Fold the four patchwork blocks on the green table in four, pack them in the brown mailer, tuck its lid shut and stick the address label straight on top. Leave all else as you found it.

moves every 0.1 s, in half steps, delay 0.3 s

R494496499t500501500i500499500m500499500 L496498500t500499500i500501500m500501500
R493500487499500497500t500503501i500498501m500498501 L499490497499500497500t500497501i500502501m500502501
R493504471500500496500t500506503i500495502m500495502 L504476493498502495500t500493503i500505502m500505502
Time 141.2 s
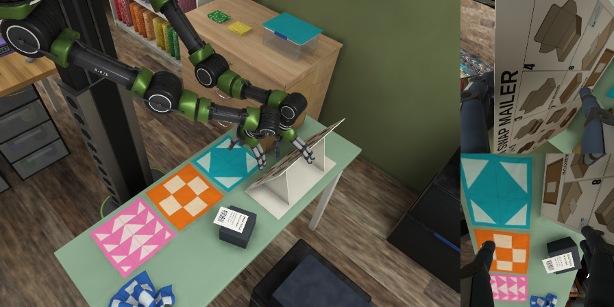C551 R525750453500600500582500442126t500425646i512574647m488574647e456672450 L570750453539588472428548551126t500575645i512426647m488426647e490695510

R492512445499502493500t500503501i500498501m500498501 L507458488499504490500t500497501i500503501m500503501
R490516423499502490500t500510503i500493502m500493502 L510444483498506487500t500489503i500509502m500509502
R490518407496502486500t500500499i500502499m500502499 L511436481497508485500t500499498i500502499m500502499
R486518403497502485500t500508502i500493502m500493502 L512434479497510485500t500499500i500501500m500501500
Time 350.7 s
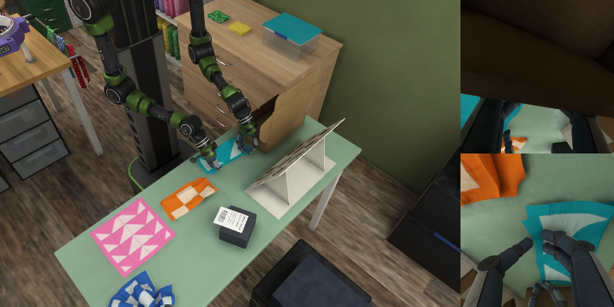C551 R494801479527596506443511582012t500485645i512514647m488514647e393734527 L530801503497597474587490452012t500515645i512486647m488486646e473734600

R476504523501504498500 L499502469500510500500
R477504524501504498500 L497500469500508500500
R479504525501506498500 L496500470498508499500
R479504525 L496502470498508499500
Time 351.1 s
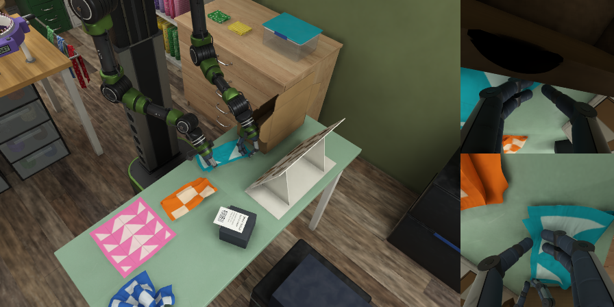C551 R490801482528596506446511583012t500485645i512514647m488514647e388734529 L530801498496597474584490447012t500515645i512486646m488486646e475734596

R482504524503506499500 L494502469498510499500
R484504525504504497500i500507502 L492502468500510500500
R485504526504506497500 L492500470500510500500
R485504526 L490500469500510500500i500498501
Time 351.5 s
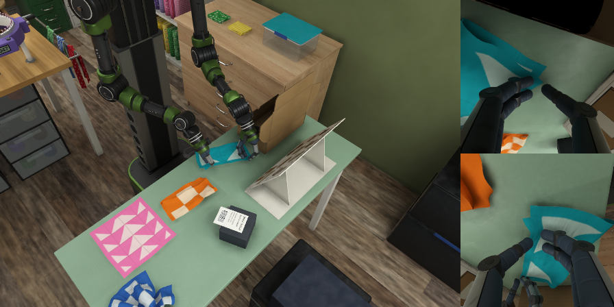C551 R487801486529595505448511585012t500485645i512514647m488514647e384734531 L530801493495596474582489443012t500515645i512486646m488486646e477733592

R488504525501504498500 L490502469500510500500
R488504525501504498500 L487502470500510500500
R490504526501506498500 L487502470500510500500
R492504527501506498500 L484502471500508500500i500498502
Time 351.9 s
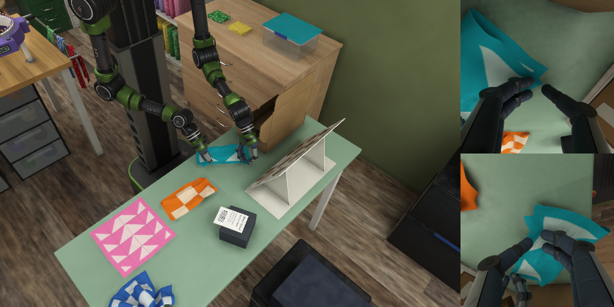C551 R485801489531595506451510586012t500485645i512514646m488514647e381734532 L529801488493597475578489439012t500515645i512487646m488486646e479732588

R494504527501506498500 L484502471500508500500
R495502525501504498500i500508503 L483502470498508499500i500497502
R495504525501504498500 L482502471497510501500
R497504526502504497500 L481502473499510502500
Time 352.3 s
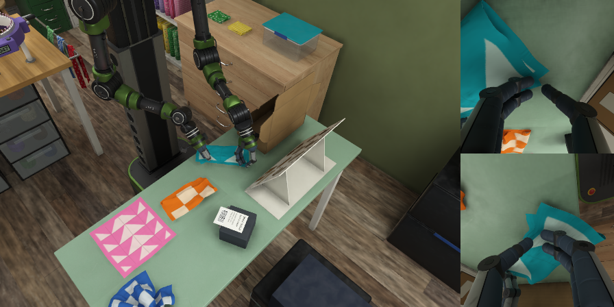C551 R484801493532595505453511588012t500485645i512513646m488514647e378733532 L527801483492597476575490435011t500515645i512487646m488486646e480731585

R499504527502506497500 L479502472500510500500
R500504525 L478502474500510500500
R502504524503506499500 L475502475500510500500i500496502
R502502524503506499500 L475502475500510500500
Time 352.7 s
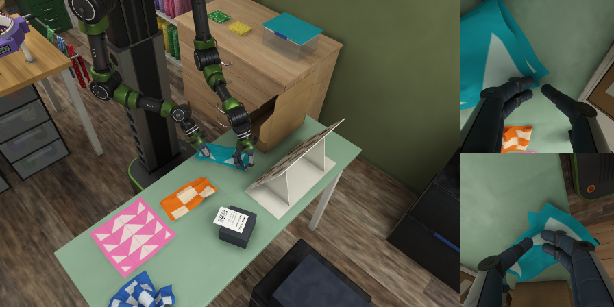C551 R484801497533594505455511589012t500485645i512514646m488514647e376733532 L524801479491597476572489431011t500515645i512487646m488486646e481730581

R505504524 L474502476500510500500
R505504524501504498500 L473502478499508502500
R506504522501504498500i500508502 L472502480499508502500i500496501
R505502519502504497500 L476502482499508502500
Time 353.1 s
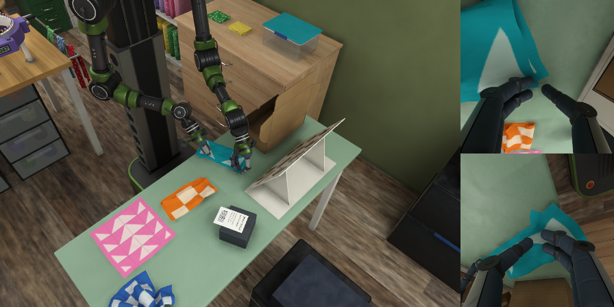C551 R484801500534594505458510590012t500485645i512514647m488514647e376733532 L521801474490597477568490427012t500515645i512487647m488486646e482729578

R506502515501504498500 L480502487i500495501
L486502492498504499500
hold
Ri500506502
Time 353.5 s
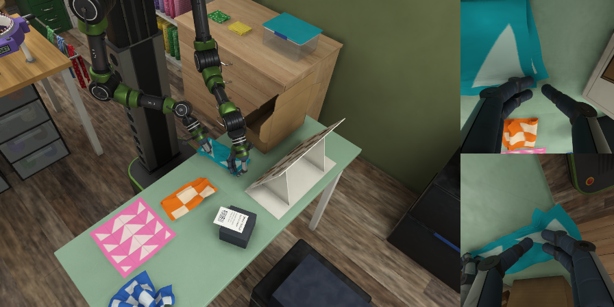C551 R486801503535593505460510591013t500485645i512515647m488514647e376733531 L517801471488597477564490424012t500515645i512486647m488486646e482729576

Ri500505502
hold
Li500497501
R499496502t500499500m500501500 L499496502t500502500i500496501m500498500
R496484500 L499482502
